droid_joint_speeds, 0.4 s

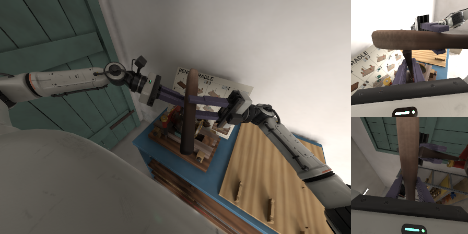R joints 57 9 -61 66 -27 78 1, 387 142 341, -56 80 21, -10 19 -98, 44. L joints 44 84 -51 120 -49 34 125, 461 189 281, 43 -80 -43, -88 -47 -1, 18. Torso joints 353. Base. Head 31 47. Camera 139 42 581, 58 35 -74, 52 -86 0

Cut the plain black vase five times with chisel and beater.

[0.49, -0.06, 0.22, -0.26, 0.33, 0.05, 0.69, 0.76, 0.05, -0.02, 0.03, -0.02, -0.01, 0.06, 0.06, 1.00, -0.001, 0.000, 0.000, 0.000, 0.00, 0.00]
